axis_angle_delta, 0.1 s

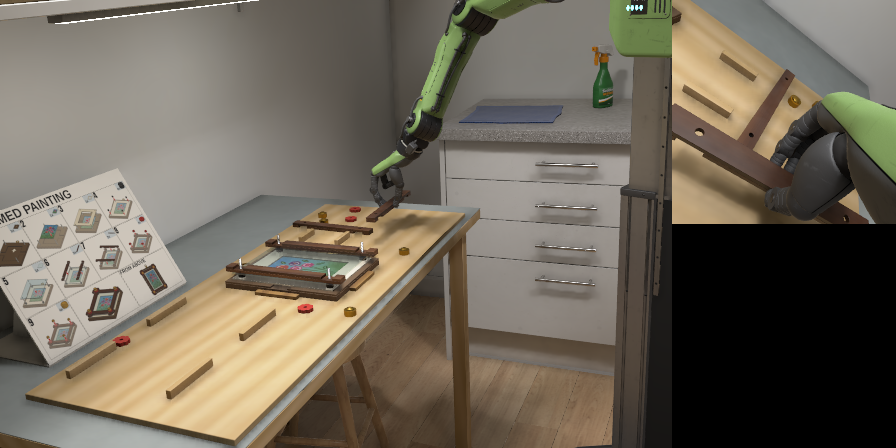R 94 -667 88, -3 1 -100, 29 -96 -2, 19, tips 15 29 125, 24 62 126, 7 63 125, -10 42 57. Base. Camera 1517 632 648, -66 -69 -30, -71 70 -7

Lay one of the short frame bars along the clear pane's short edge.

position: 0.0 0.5 0.7; rotation: 0.34 0.54 -0.77 0.8; gripper: 0.5; thumb: 0.2 1.6 -0.4; index: -0.1 -0.8 -0.3; middle: -0.1 -0.6 -0.2; ring: 0.0 0.1 -0.1
base: 0.0 0.0 0.0
